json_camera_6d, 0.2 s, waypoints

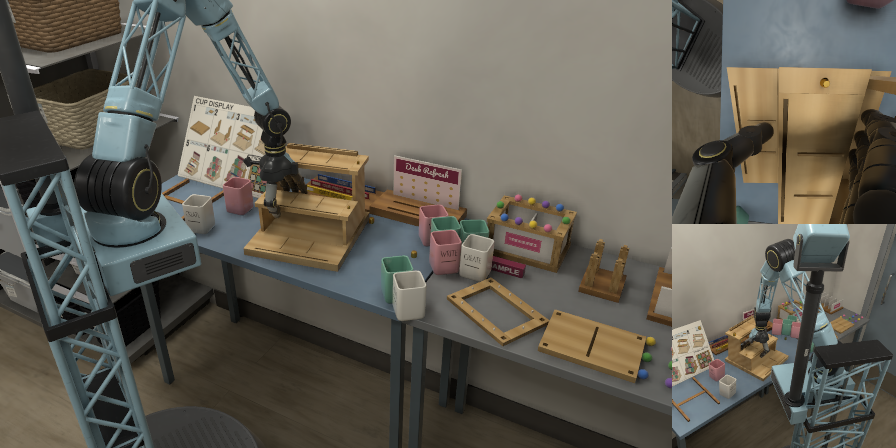R -164 -52 1817, 3 85 53, 36 -50 79, 109, tips 0 -26 176, 30 106 170, 0 106 171, -30 106 171. Base. Camera 1020, -3 -85 -52
{"arm": {"position": [-0.164, -0.052, 1.817], "rotation": [-0.932, -0.165, 0.324, 0.362, -0.502, 0.785], "gripper": 0.109, "thumb": [0.000, -0.026, 0.176], "index": [0.030, 0.106, 0.170], "middle": [0.000, 0.106, 0.171], "ring": [-0.030, 0.106, 0.171]}, "base": [0.000, 0.000, 0.000]}

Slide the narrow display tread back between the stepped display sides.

{"arm": {"position": [-0.159, -0.050, 1.815], "rotation": [-0.940, -0.145, 0.307, 0.337, -0.508, 0.793], "gripper": 0.109, "thumb": [0.000, -0.026, 0.176], "index": [0.030, 0.106, 0.170], "middle": [0.000, 0.106, 0.171], "ring": [-0.030, 0.106, 0.170]}, "base": [0.000, 0.000, 0.000]}
